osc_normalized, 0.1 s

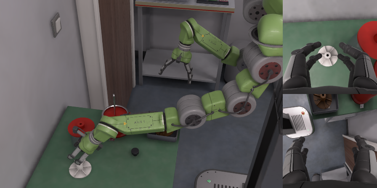R 392 -170 194, 18 14 -97, 98 -14 16, 126, tips 18 -74 147, 18 74 147, -18 74 147, -18 -74 147. L 745 312 102, 62 -5 -78, -8 -100 0, 46, tips 19 31 146, 18 -31 147, -18 -30 146, -18 31 146. Base. Camera 289 1171 1212, 15 -75 -65, -98 -19 -1

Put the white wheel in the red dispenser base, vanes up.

[0.000, 0.000, 0.000, 0.000, 0.000, 0.000, -1.00, 0.000, 0.000, 0.000, 0.000, 0.000, 0.000, 0.000, 0.000, 0.000, 0.000, 0.000, 0.000, 0.008, 0.012, -0.061, -0.002, 0.005, 0.008, 0.28, 0.000, 0.000, 0.000, 0.000, 0.000, 0.000, 0.000, 0.000, 0.000, 0.000, 0.000, 0.000, 0.000, 0.000, 0.000]
